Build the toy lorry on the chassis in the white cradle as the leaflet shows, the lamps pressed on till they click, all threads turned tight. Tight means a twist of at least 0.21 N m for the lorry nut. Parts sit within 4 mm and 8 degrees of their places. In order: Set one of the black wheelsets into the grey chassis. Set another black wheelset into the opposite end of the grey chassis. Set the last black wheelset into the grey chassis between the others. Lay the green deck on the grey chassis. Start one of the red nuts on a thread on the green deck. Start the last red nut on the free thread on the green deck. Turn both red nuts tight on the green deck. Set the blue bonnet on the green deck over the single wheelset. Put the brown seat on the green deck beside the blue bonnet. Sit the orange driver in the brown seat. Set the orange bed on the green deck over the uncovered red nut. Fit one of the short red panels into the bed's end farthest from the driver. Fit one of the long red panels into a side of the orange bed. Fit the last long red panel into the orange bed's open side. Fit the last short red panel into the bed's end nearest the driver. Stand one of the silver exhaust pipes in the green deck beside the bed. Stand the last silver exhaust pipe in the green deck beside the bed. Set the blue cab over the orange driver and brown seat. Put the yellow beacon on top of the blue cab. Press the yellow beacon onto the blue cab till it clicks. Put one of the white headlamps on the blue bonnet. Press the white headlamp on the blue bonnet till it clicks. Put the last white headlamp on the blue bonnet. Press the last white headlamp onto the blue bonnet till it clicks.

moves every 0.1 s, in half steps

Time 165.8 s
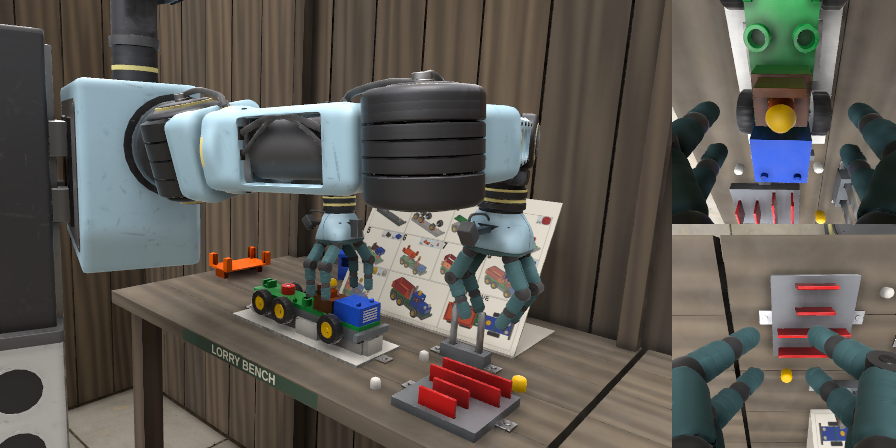C510 R556555417500600500426500567034t518475631i519525631m481525631r481475631e519501350 L508569483505599491570503571094t518555631i519445631m481445631r481555631e454518545

L495486505500502500500
L490470513500506500500
L477464535502514498500
L459470567502528498500
L439484601504542499500
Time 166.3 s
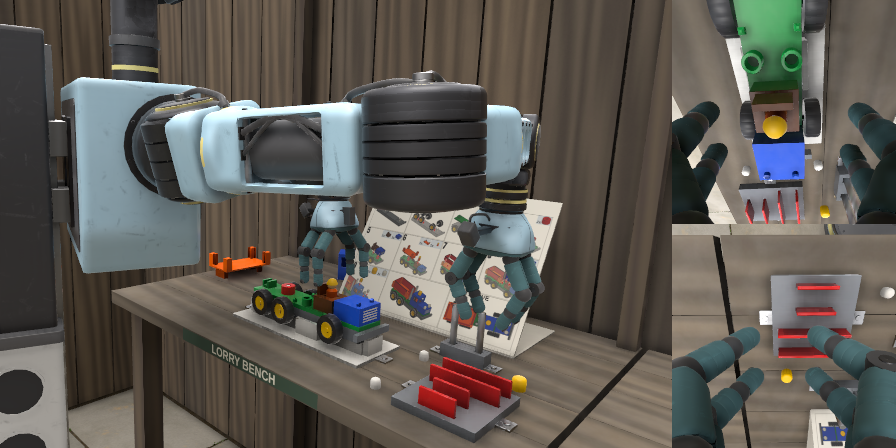C510 R556555417500600500426500567034t518475631i519525631m481525631r481475631e519501350 L504564489505599491577501564094t518555631i519445631m481445631r481555631e450516548

L425496628506552499500e388486575
L418502641506558497500e370486570
L413506644506560499500e361480561
L411508644506562499500
L411508646508562499500
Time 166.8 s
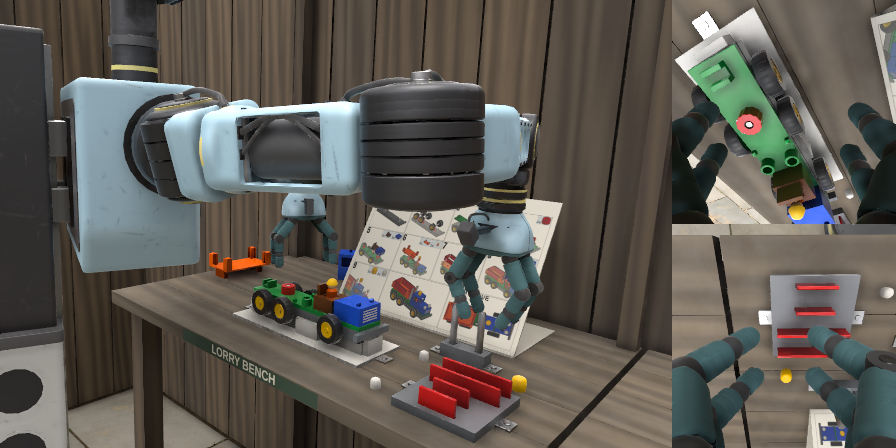C510 R556555417500600500426500567034t518475631i519525631m481525631r481475631e519501350 L488564517505600493596497529094t518555631i519445631m481445631r481555631e424513562

L413506646508564499500
L411506648508562501500
L411506648506562501500
L411508648506562501500
L413508648506562501500
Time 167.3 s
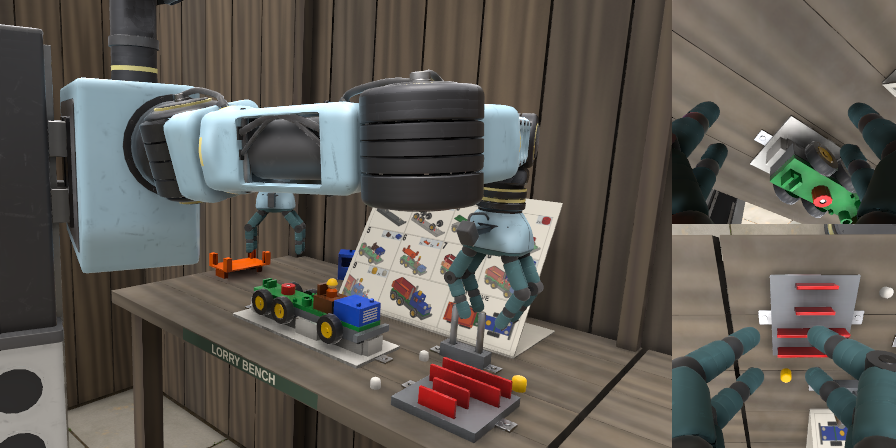C510 R556555418500600500426500567034t518475631i519525631m481525631r481475631e519501350 L470566547503600495599496485094t518555631i519445631m481445631r481555631e395510564

L413508648508562501500
L413506646508562501500
L411506646508564501500
L413508644506562503500
L416512639506558503500
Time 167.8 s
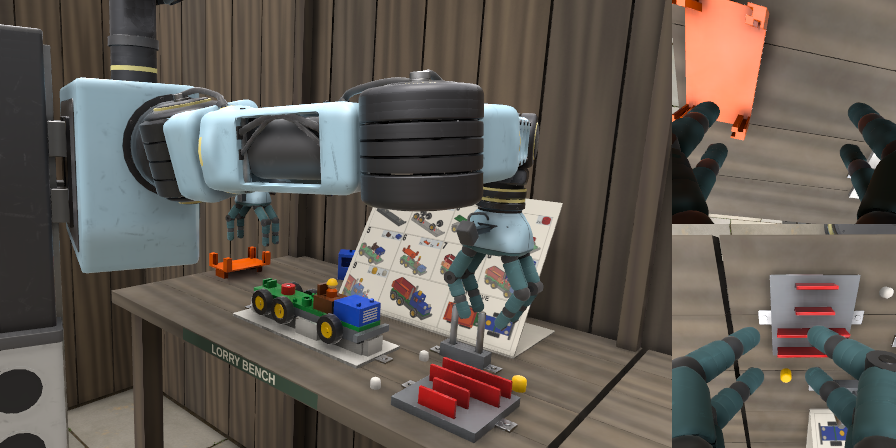C510 R556555418500600500426500567034t518475631i519525631m481525631r481475631e519501350 L453567577501600498583498444094t518555631i519445631m481445631r481555631e379506559

L431524614506548503500
L450540580504534501500
L470542545504520501500
L485530520
hold
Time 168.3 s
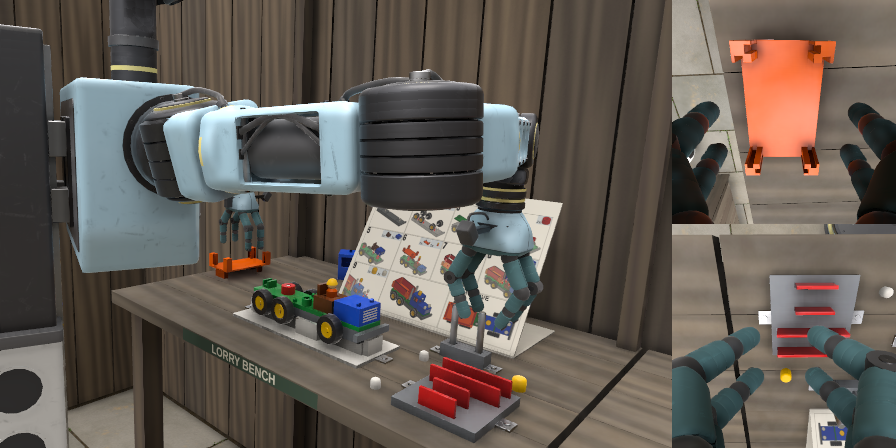C510 R556555418500600500426500567034t518475631i519525631m481525631r481475631e519501350 L445574590500600500570499429094t518555631i519445631m481445631r481555631e376506557

hold
hold
hold
L498522498500500502500
L497544496
L497562496
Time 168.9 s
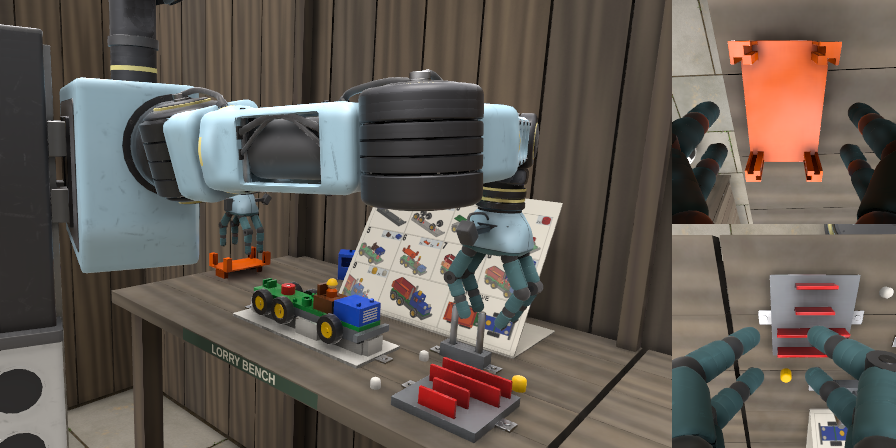C510 R556555418500600500426500567034t518475631i519525631m481525631r481475631e519501350 L445577590500600500570500429094t518555631i519445631m481445631r481555631e377507558

L497568496
L498560498
L498548498
L498528498
L498514498
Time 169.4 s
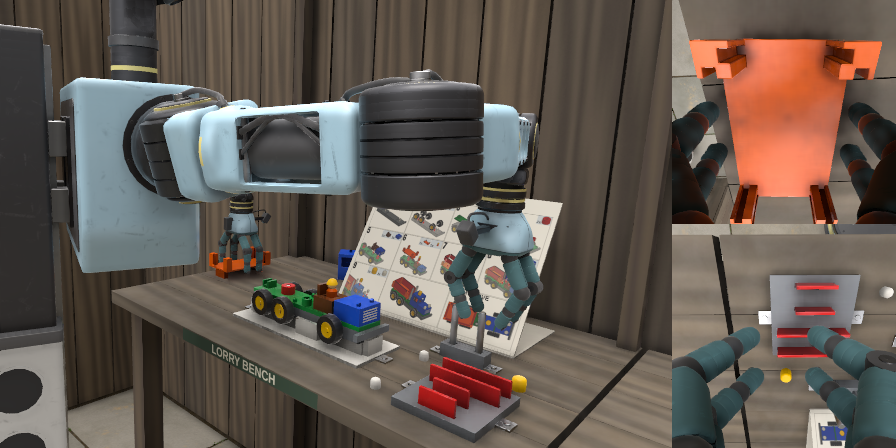C510 R556555418500600500426500567034t518475631i519525631m481525631r481475631e519501350 L444589590499600500570500429094t518555631i519445631m481445631r481555631e379508559

hold
hold
hold
Lt500495500i500507500m500506500r500494500
Lt500489500i500511500m500511500r500489500
Lt500498500i500506501m500506501r500495501
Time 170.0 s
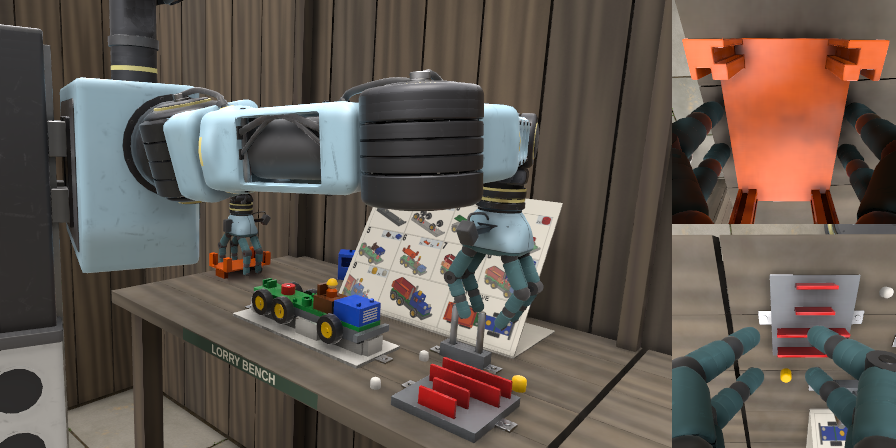C510 R556555418500600500426500567034t518475631i519525631m481525631r481475631e519501350 L444589590499600500570500429085t518550632i519450631m481450631r481550631e379509559

Lt500488500i500520500m500520500r500480500
Lt500499500i500504500m500503500r500497500
Lt500487500i500519499m500519499r500481499
Lt500478498i500534494m500534494r500465494
L500496498t500476497i500537493m500537493r500462493
L500492498t500481498i500531495m500531495r500468495
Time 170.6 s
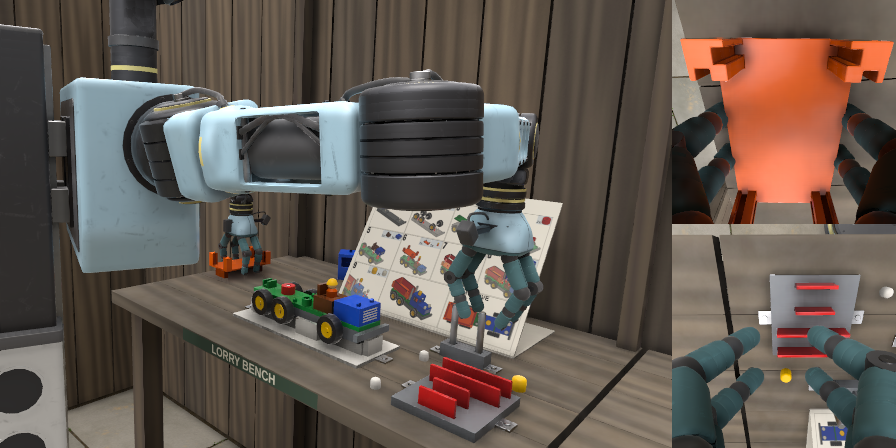C510 R556555418500600500426500567034t518475631i519525631m481525631r481475631e519501350 L444589590499600500570500429071t518544631i519457631m481457631r481544631e379509559

L503472492500496500500t500487500i500523498m500524498r500477498
L506452481500490500500t500492500i500516499m500516499r500484499
L520440450500474500500t500495501i500511500m500511500r500489500
L535438416500454500500t500497500i500508500m500508500r500492500
L549444383500436500500t500497500i500507500m500507500r500493500
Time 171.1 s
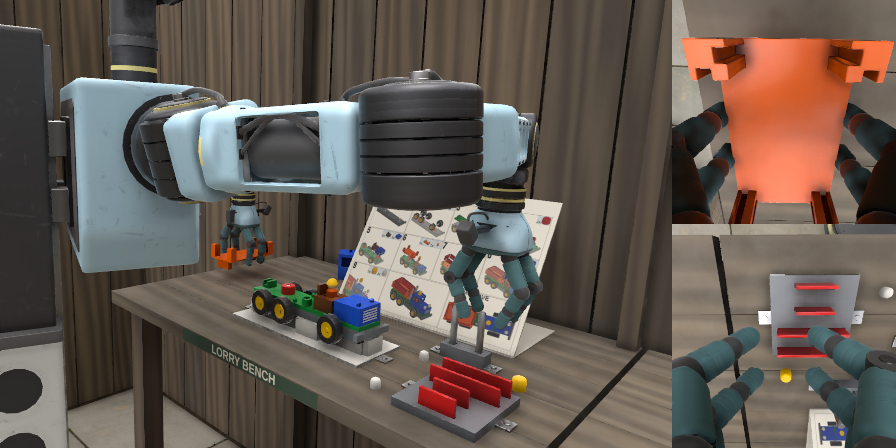C510 R556555418500600500426500567034t518475631i519525631m481525631r481475631e519501350 L447581584500600500578500438073t518546631i519456631m481456631r481545631e378507558

L560448362500424500500t500495500i500510500m500510500r500489500
L565450351500418500500t500493500i500512500m500512500r500486500
L566450347500416500500e552510523
L566450345498416500500e569508527
L564452345498416500500i500511500m500511500r500488501
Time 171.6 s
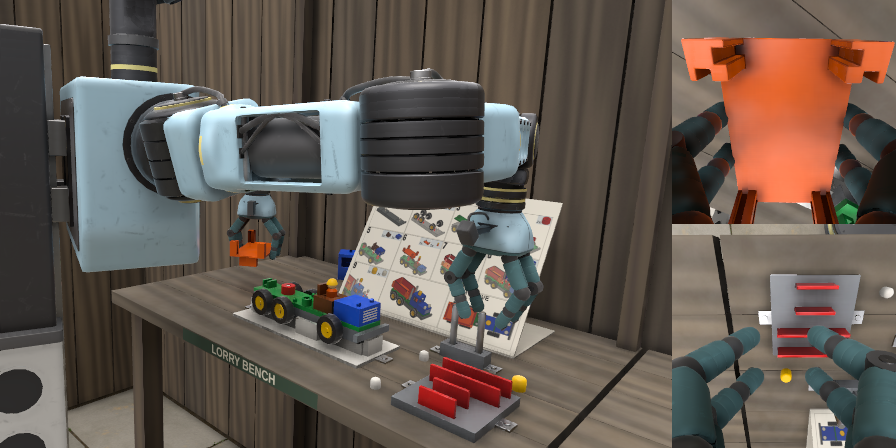C510 R556555418500600500426500567034t518475631i519525631m481525631r481475631e519501350 L460571555500600501599500489073t518546631i519456631m481456631r481545631e385508561

L564452345498416500500t500495501i500510500m500510500r500489501
L564452345500416500500i500509500m500509500r500490500
L566452345500416500500r500489500
L565456349498416500500t500492500i500513499m500514499r500485499
L558480362498424500500t500489500i500518499m500518499r500480499e643510488
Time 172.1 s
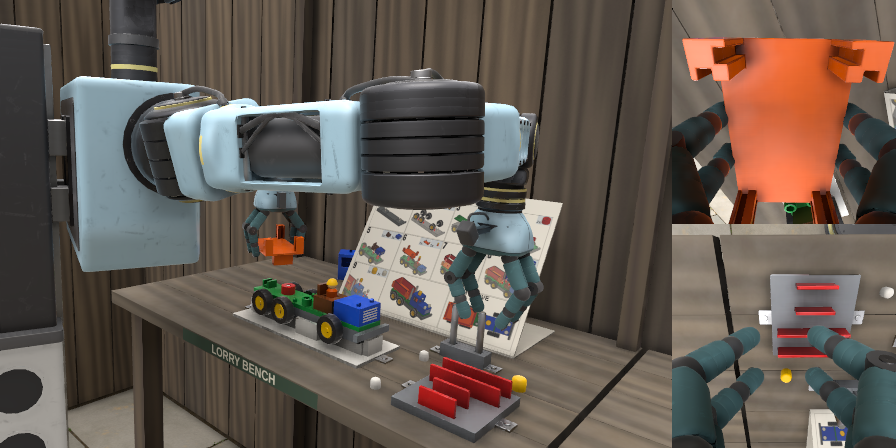C510 R556555418500600500426500567034t518475631i519525631m481525631r481475631e519501350 L474561524500600501589500546073t518546631i519456631m481456631r481545631e410511564

L547508383498436498500t500488500i500519499m500519499r500480499e622512479
L533538417498456498500t500490500i500517499m500517499r500482499
L518556450498474500500t500491500i500515499m500515499r500484499
L507546477498488500500t500492500i500514500m500514500r500485500
L501528490t500493500i500513500m500513500r500487500
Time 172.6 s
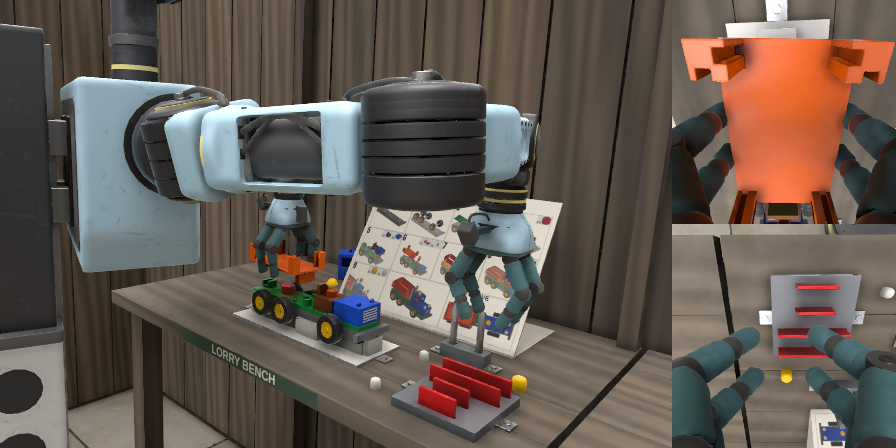C510 R556555417500600500426500567034t518475631i519525631m481525631r481475631e519501350 L481567508499600501570500571073t518545631i519457631m481456631r481545631e427514561

Lt500494500i500512500m500512500r500488500
Li500512500
hold
Lr500487500
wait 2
L496498501
hold
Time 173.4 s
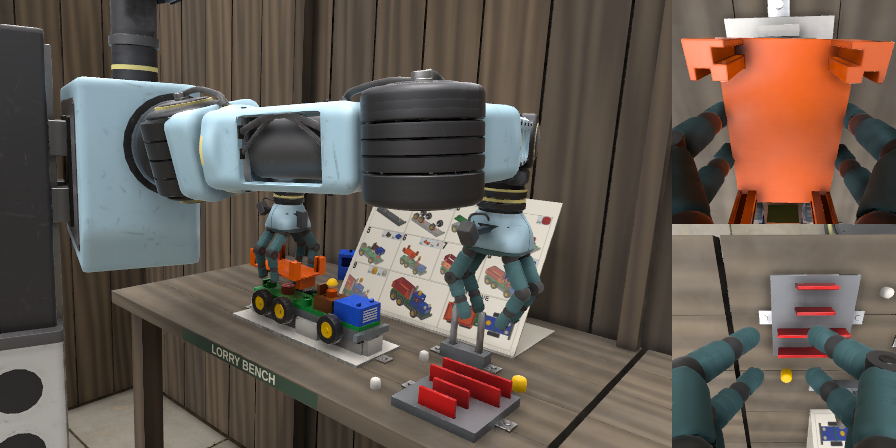C510 R556555417500600500426500567034t518475631i519525631m481525631r481475631e519501350 L481569508500600500570500572073t518545631i519456631m481456631r481545631e427515561

hold
L498500502
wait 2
L498502500
L496504499498498498500
L496508499
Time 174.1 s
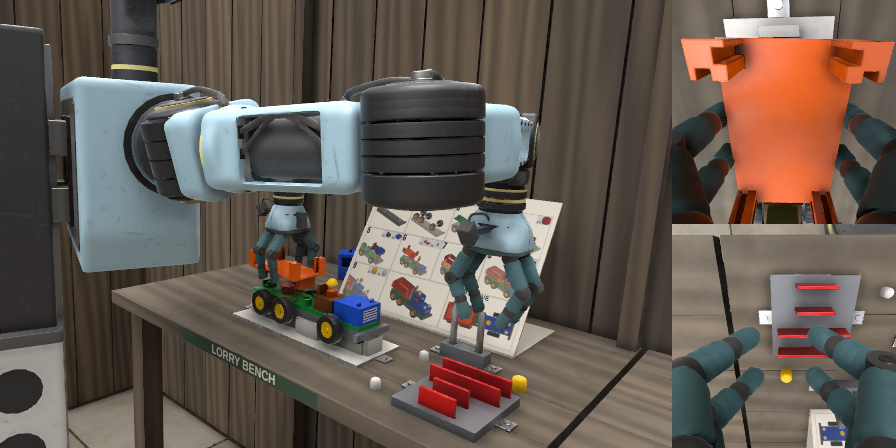C510 R556555417500600500426500567034t518475631i519525631m481525631r481475631e519501350 L481569508500600500570500572073t518545631i519456631m481456631r481545631e427515561

L496512499
L496512499
L498512500
L498512500
L498512500
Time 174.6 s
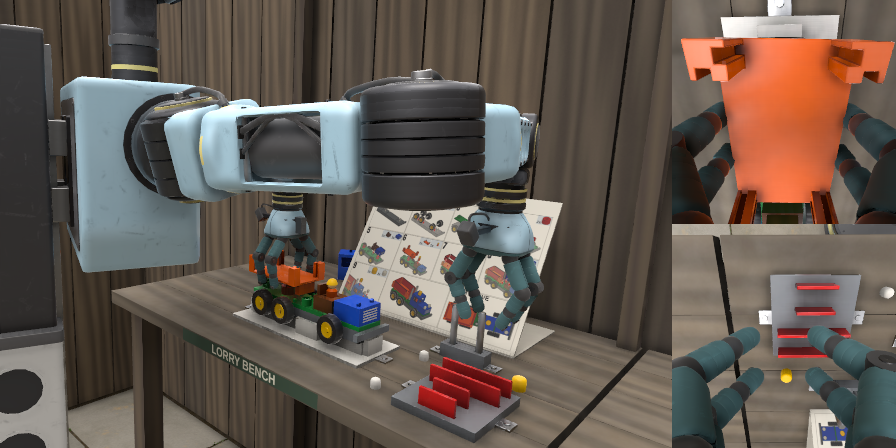C510 R556555417500600500426500567034t518475631i519525631m481525631r481475631e519501350 L481572508500600499569500572073t518545631i519456631m481456631r481545631e426516561

L498514500
L498514500
L498514500
L498512500
L496510499
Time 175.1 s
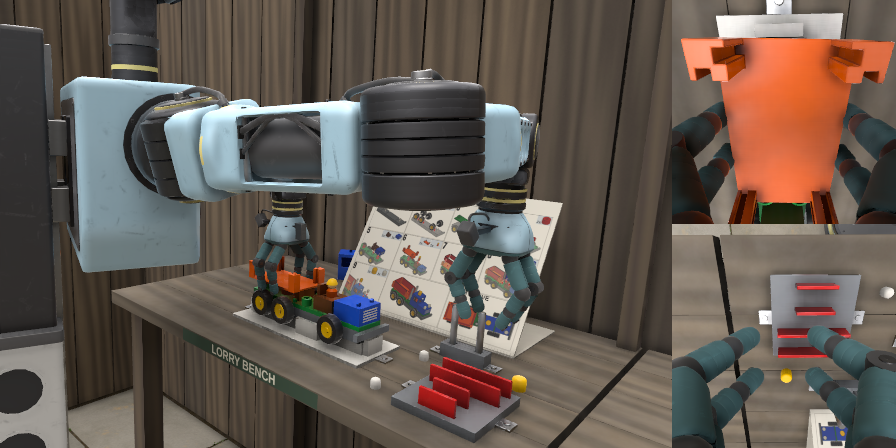C510 R556555417500600500426500567034t518475631i519525631m481525631r481475631e519501350 L481575508500600499569500572073t518545631i519456631m481456631r481545631e426518561

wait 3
Lt500497500i500506500m500506500r500494500
Lt500500501i500499500m500499500r500500501
Lt500502500i500498500m500498500r500502500
Lt500504500i500496500m500496500r500504500
Lt500505500i500494500m500494500r500505500
Lt500505500i500493500
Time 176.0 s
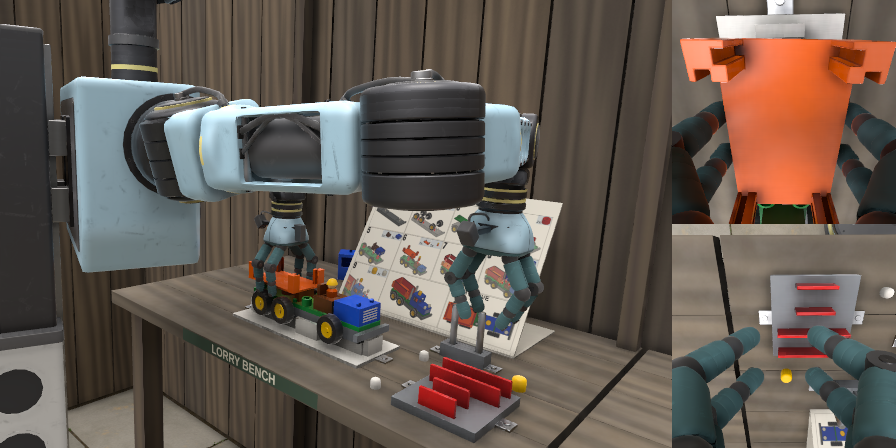C510 R556555417500600500426500567034t518475631i519525631m481525631r481475631e519501350 L481576508500600500569500572081t518549631i519452631m481452631r481549632e426518561

Lt500505500i500495500
Li500498500
Lt500500499
L498498500t500498500
Lt500498500
L500496500
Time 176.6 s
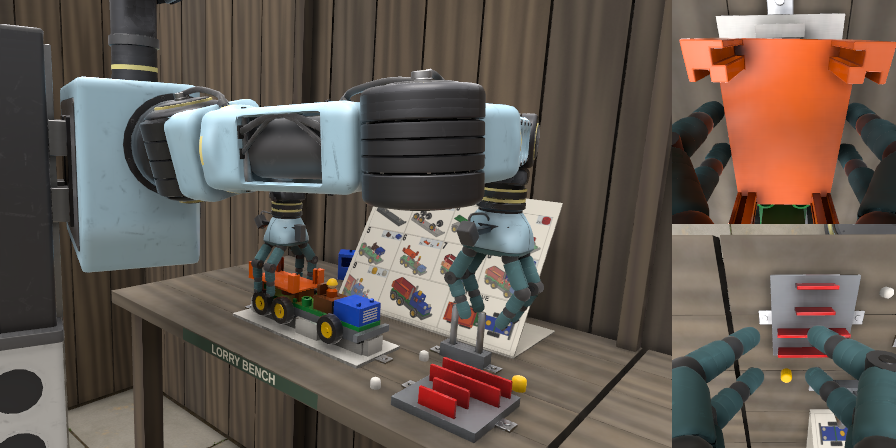C510 R556555417500600500426500567034t518475631i519525631m481525631r481475631e519501350 L481576508500600499569500572088t518552631i519448631m481449631r481552632e425518561

L498484500
L498464502
L497438506
L496416516500496500500
L493408539500486500500
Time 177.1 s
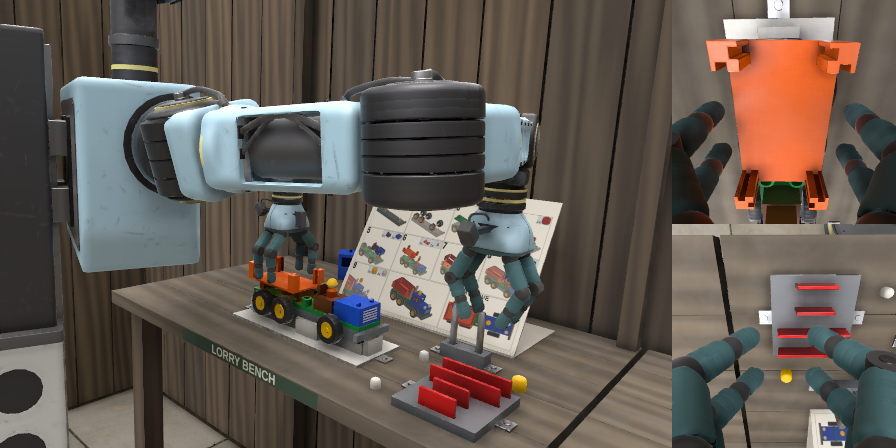C510 R556555417500600500426500567034t518475631i519525631m481525631r481475631e519501350 L481567509501600499569500572087t518552631i519448631m481449631r481552632e425515562

L488414575500472500500
L484432611500460502500
L480450641500450502500
L478464657500446502500
L477470664502442500500
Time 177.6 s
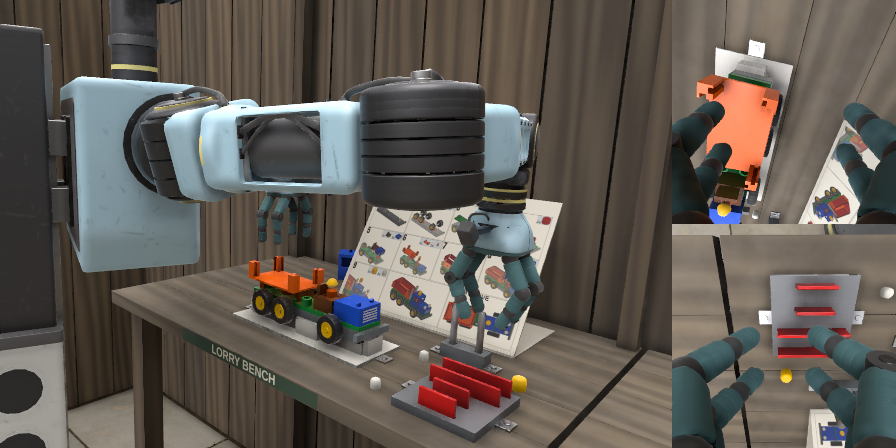C510 R556555418500600500426500567034t518475631i519525631m481525631r481475631e519501350 L478554530500600499547501588087t518552631i519448631m481449631r481552632e410509565

L478476660502444500500
L479482651502446500500
L482498623502456500500
L487522587504468501500
L491532551504482501500e488496500
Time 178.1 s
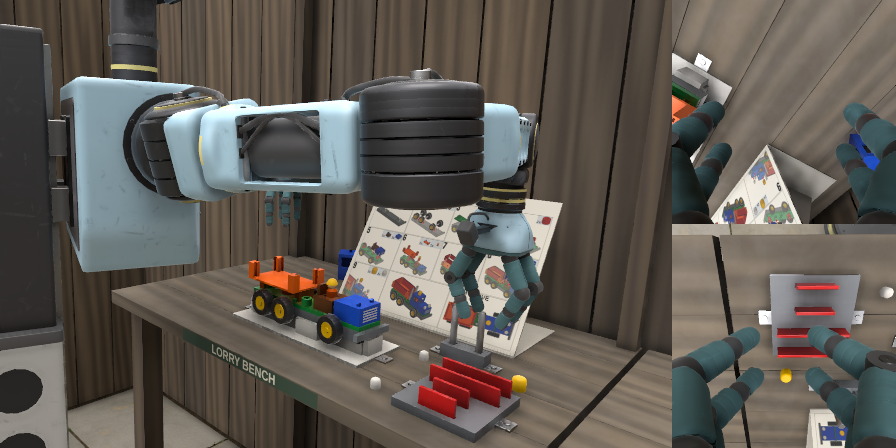C510 R556555418500600500426500567034t518475631i519525631m481525631r481475631e519501350 L475551558501600499515501599087t518552631i519448631m481449631r481552632e399508564

L495528524e494496499
L497514508502496500500e498496500
L498504502e500500500
Le504500501
hold
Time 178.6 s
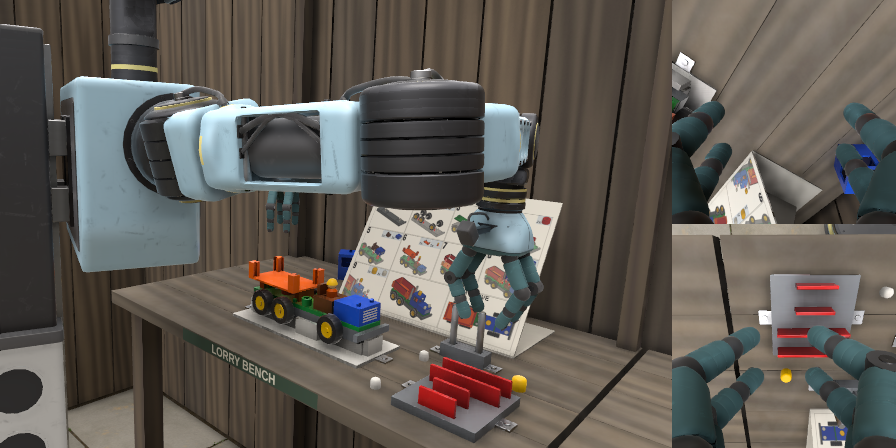C510 R556555418500600500426500567034t518475631i519525631m481525631r481475631e519501350 L474555561500600500511500599087t518552631i519448631m481449631r481552632e398507564

B501501500
B506508500
B514520500
B522532500
B527539500
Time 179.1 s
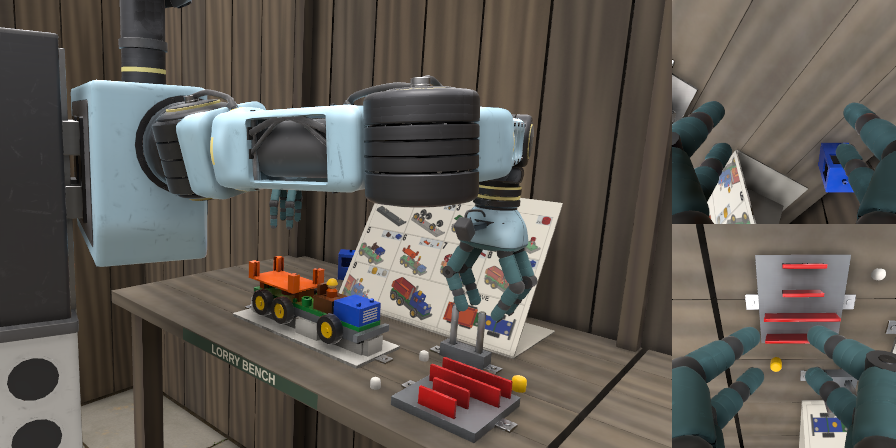C510 R557555429500600501426499567034t518475631i519525631m481525631r481475631e520501360 L475555572500600500511500599087t518552631i519448631m481449631r481552632e399507573

B527539500
B522531500
B513518500
hold
hold
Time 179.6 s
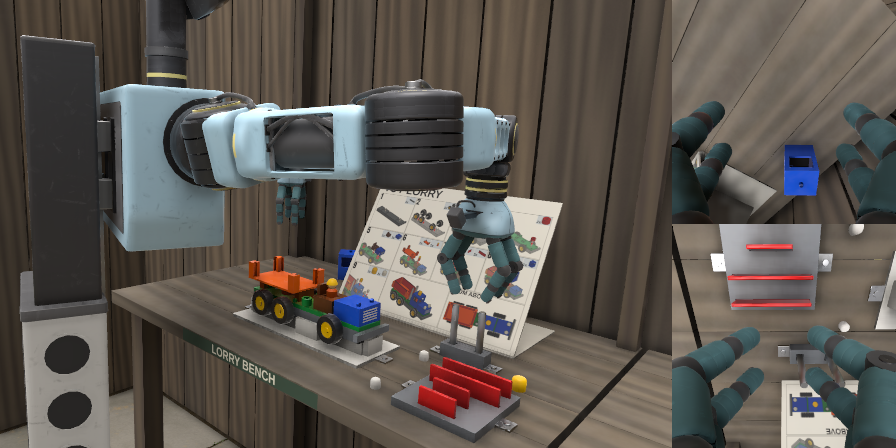C510 R558555443500600500426500567034t518475631i519525631m481525631r481475631e521501375 L477555587500600500511500599087t518552631i519448631m481449631r481552632e400507590

L499496492
hold
hold
hold
hold
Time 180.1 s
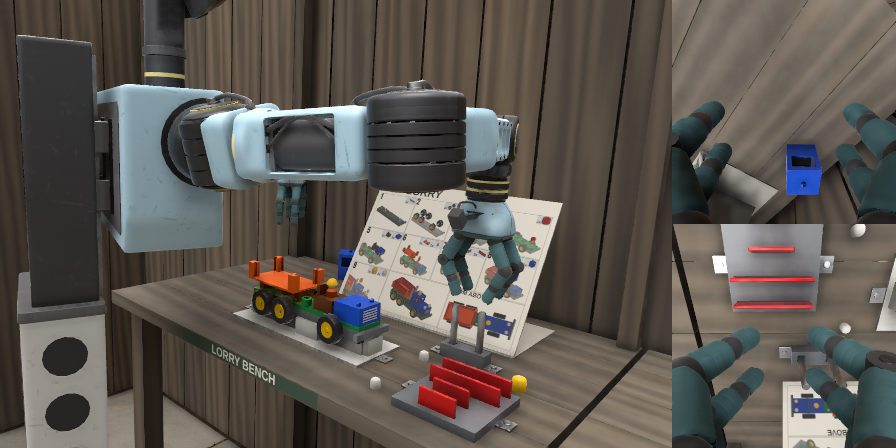C510 R558555443500600500426500567034t518475631i519525631m481525631r481475631e521501375 L477555587500600500511500599087t518552631i519448631m481449631r481552632e400507589

hold
hold
hold
hold
R491508489500474500500t501505500i500495500m500495500r500505500
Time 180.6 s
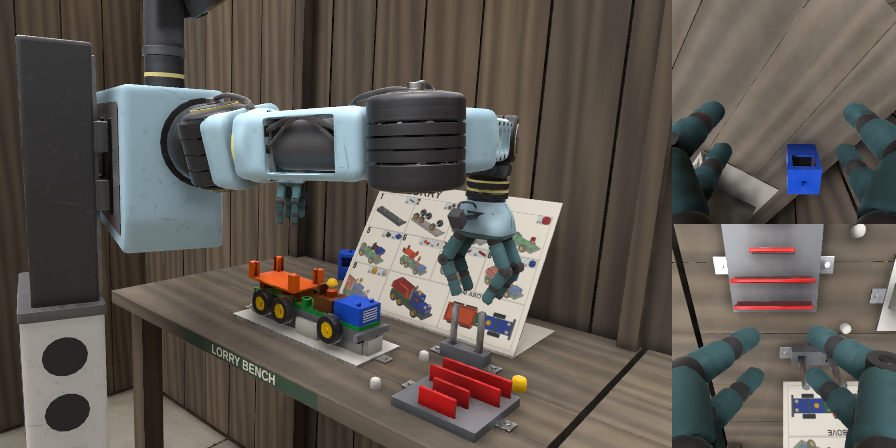C510 R558555443500600500425500566034t518475631i519525631m481525631r481476631e521501375 L477555586500600500511500599087t518552631i519448631m481449631r481552632e400507589

R485516478500448500500
R478526467500420500500t500505500i500495500r500505500
R475532461500404500500t500505500i500495500m500495500r500505500
R471536456500394500500t500504500i500495500m500496500r500504500
R472536454500390500500t500501500i500498500m500499500r500501500
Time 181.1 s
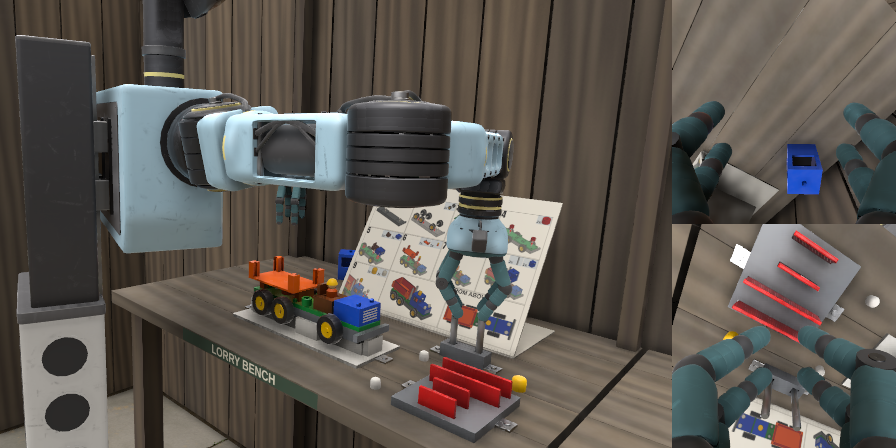C510 R554561436500600500401500513018t519483631i519517631m481518631r481483631e517504370 L477555586500600500511500599087t518552631i519448631m481449631r481552632e400507589

R471536456500388500500t500505499i500492498m500493498r500508498
R471538456500388500500t500501500i500499500m500498500r500501500
R471544456500390500500t500504499i500495499m500495499r500505499
R473550456500394500500t500499500i500502501m500501501r500498501
R476556465500416500500
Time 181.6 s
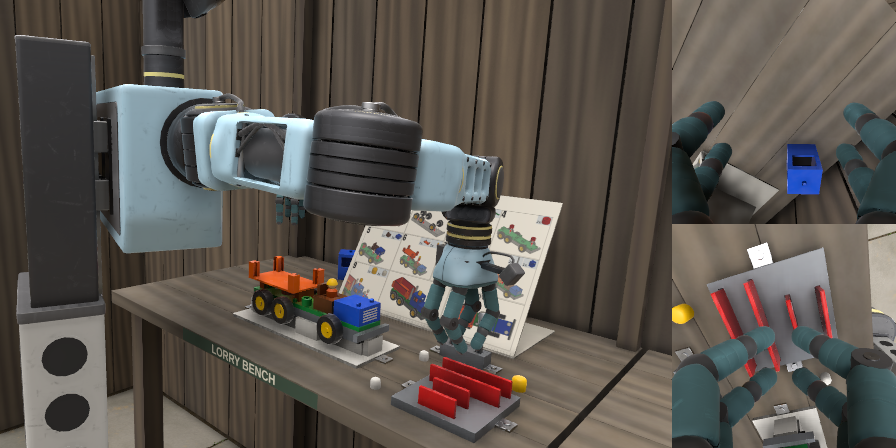C510 R549570427500600500419500441012t519485631i519514631m481515630r481486631e509506363 L477555586500600500511500599087t518552631i519448631m481449631r481552632e400507589

R483556476500442500500
R492542487500468500500
hold
R498508498
hold
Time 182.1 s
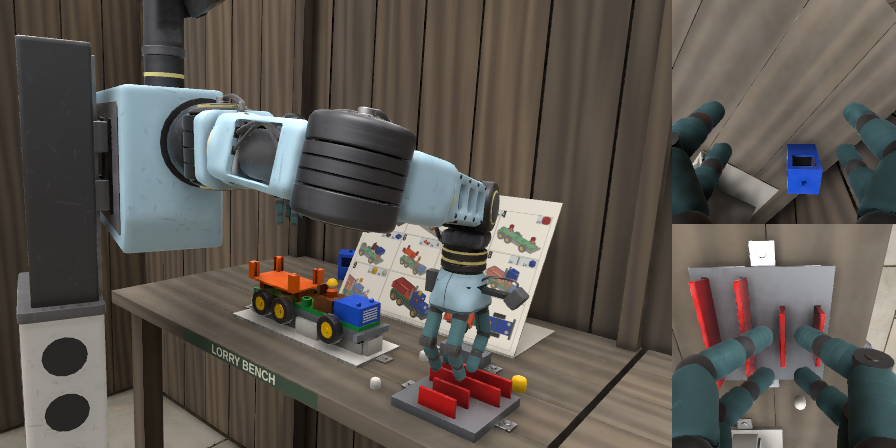C510 R547577425500600500433500426015t519484631i519516631m481516631r481484631e506507361 L477555586500600500511500599087t518552631i519448631m481449631r481552632e400507589

hold
R498518502500500498500
R498536504
R498546504
R498542502
R498526500
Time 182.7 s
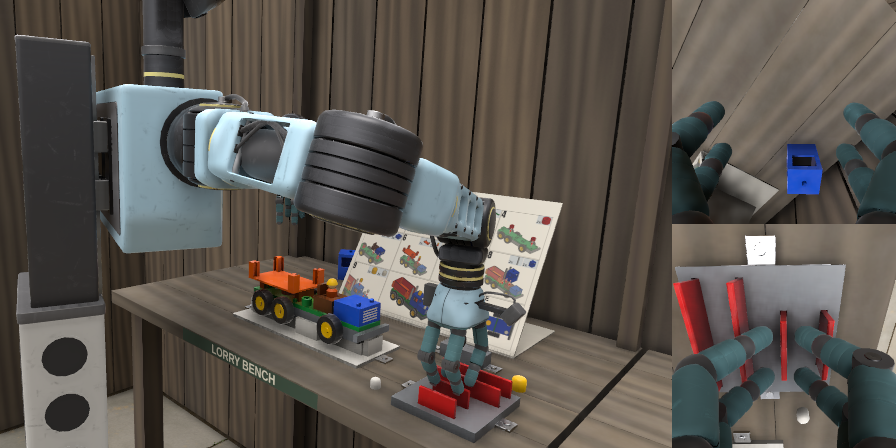C510 R547583425500600500433500426015t519484631i519516631m481516631r481484631e508508363 L477555586500600500511500599087t518552631i519448631m481449631r481552632e400507589

hold
hold
hold
Rt500504500i500494500m500495500r500505500
hold
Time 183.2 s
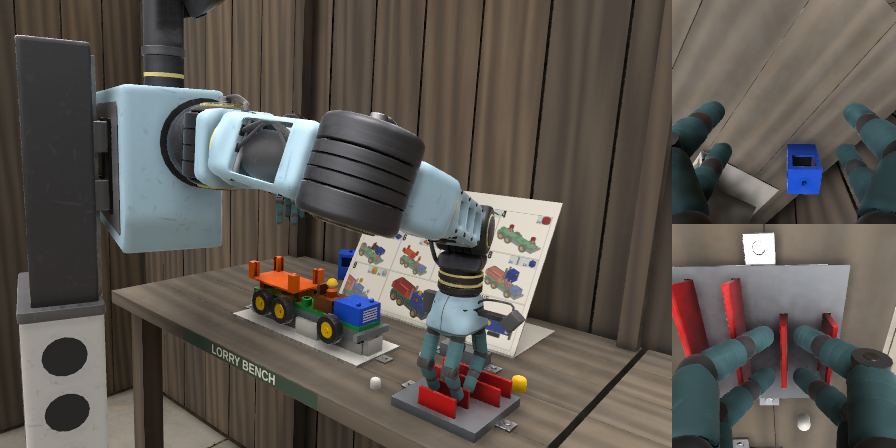C510 R547585425500600500433500426011t519486631i519513631m481514631r481486631e508508363 L477555586500600500511500599087t518552631i519448631m481449631r481552632e400507589

R498500500500498500500t500504500i500494500m500495500r500505500
Rt500504500i500494500m500495500r500505500
Rt500504500i500494500m500495500r500505500
Rt500504500i500495500m500495500r500505500
Rt500501500i500496498m500498499r500503499
Rt500504498i500491495m500493496r500508496
Rt500507496i500487493m500488494r500512493
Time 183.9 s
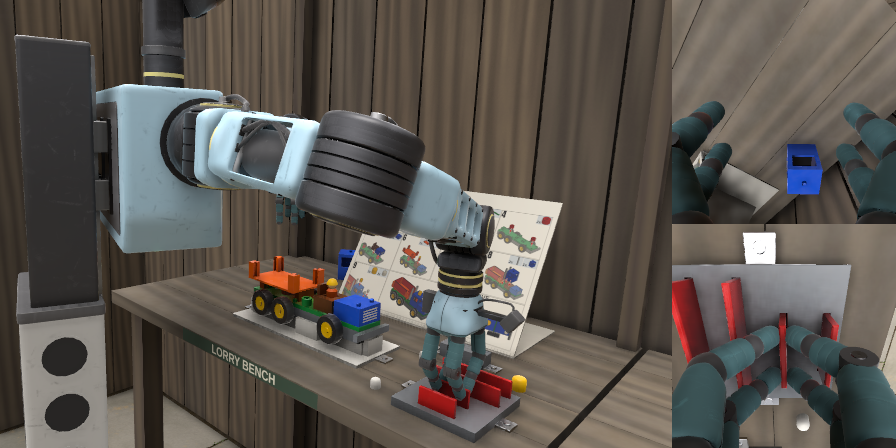C510 R547585425500600500433500426001t519490631i519508631m481508631r481491631e508508363 L477555586500600500511500599087t518552631i519448631m481449631r481552632e400507589

Rt500508496i500486493m500487494r500513493
Rm500488495
R500496500t500507497
R500492500
R500474500
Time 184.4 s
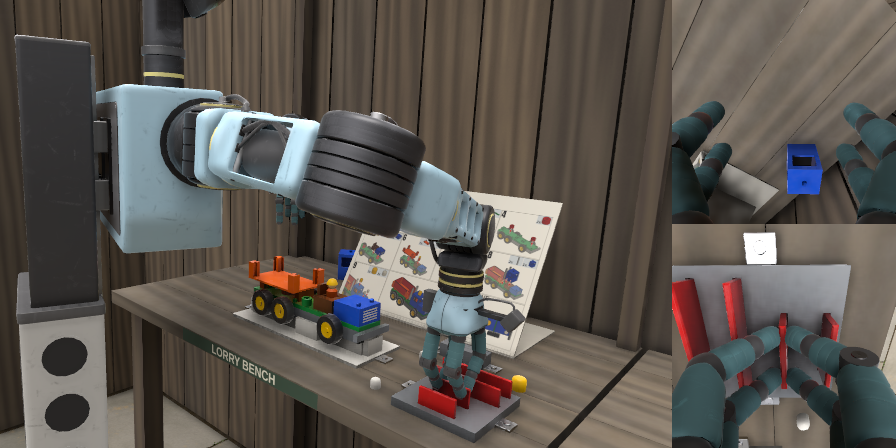C510 R547584425500600500433500426000t519491630i519507631m481508631r481492631e508508363 L477555586500600500511500599087t518552631i519448631m481449631r481552632e400507589

R498454502
R491430509500496500500
R477416521500490500500
R458414549500476500500
R434424578500462500500
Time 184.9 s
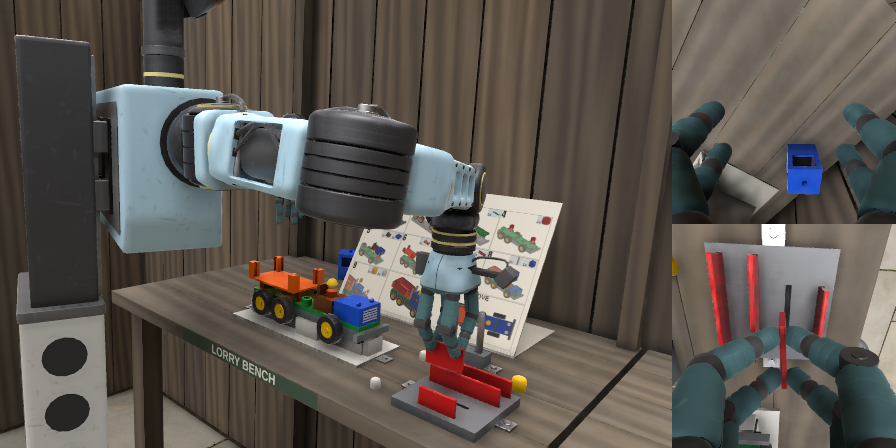C510 R544570430501600500439501421000t519491630i519507631m481508631r481492631e507507362 L477555586500600500511500599087t518552631i519448631m481449631r481552632e400507589

R414438606500450500500e558480548 Le502500502
R404452623498444500500e578474570
R401460633498440502500e593466594
R402464637500438502500e596464621
R396464636500438502500e590458634
